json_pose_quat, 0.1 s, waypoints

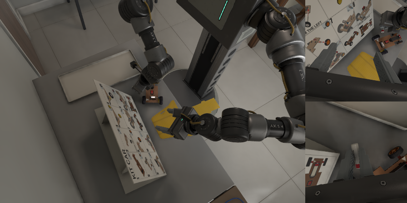R 483 -11 44, 15 -35 -93, -92 -39 0, 13. L 539 252 235, 24 -67 -71, -94 -34 0, 74. Base. Camera 801 436 1032, -31 -31 -90, -79 61 6
{"right": {"position": [0.483, -0.011, 0.044], "rotation": [0.106, 0.819, -0.541, 0.160], "gripper": 0.013}, "left": {"position": [0.539, 0.252, 0.235], "rotation": [0.221, 0.756, -0.530, 0.314], "gripper": 0.074}, "base": [0.000, 0.000, 0.000]}

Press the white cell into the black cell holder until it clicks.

{"right": {"position": [0.478, -0.023, 0.058], "rotation": [0.095, 0.854, -0.483, 0.167], "gripper": 0.008}, "left": {"position": [0.539, 0.251, 0.235]}}
